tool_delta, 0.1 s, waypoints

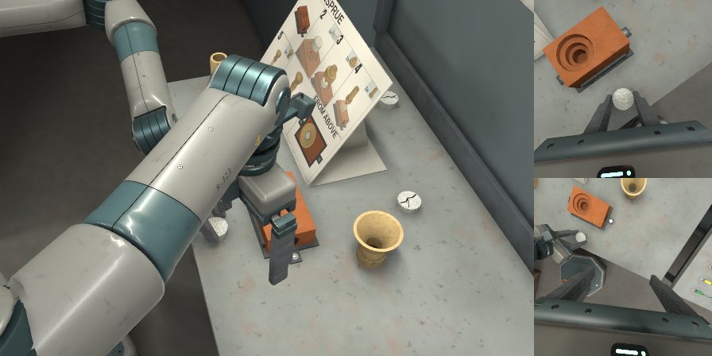R -12 635 432, 0 100 0, 56 0 -83, 128. L -86 913 650, 33 94 -6, -19 0 -98, 48. Camera 942, 2 76 65, 100 -2 0

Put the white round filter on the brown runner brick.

R500500500500500500500 L503500494500501499492
